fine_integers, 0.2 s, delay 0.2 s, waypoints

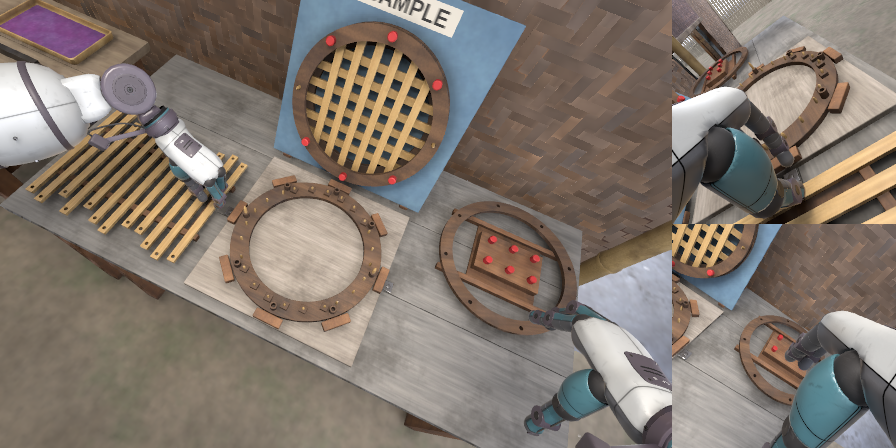R 554 -359 277, 0 0 -100, 100 0 0, 119, tips 21 -14 152, 30 130 154, 6 130 155. L 693 273 65, 0 -8 -100, 5 100 -8, 0, tips 28 -40 154, 30 -81 155, 7 -40 93. Base. Camera 386 -57 729, 48 7 -87, 37 -92 13
55394,-35940,27680,-22207,-22213,-11,11900,2132,-1358,15191,2993,12959,15360,576,13026,15452,69315,27321,6469,-793,-31360,1308,0,2839,-4022,15394,2987,-8077,15489,731,-3958,9260,0,0,0

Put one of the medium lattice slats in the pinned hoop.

55380,-35941,27683,-22218,-22205,-18,11900,2125,-1353,15192,2996,12954,15362,572,13023,15453,69271,27150,6510,-554,-31305,1327,41,2895,-3965,15356,2987,-8170,15554,731,-4328,8703,3,29,3
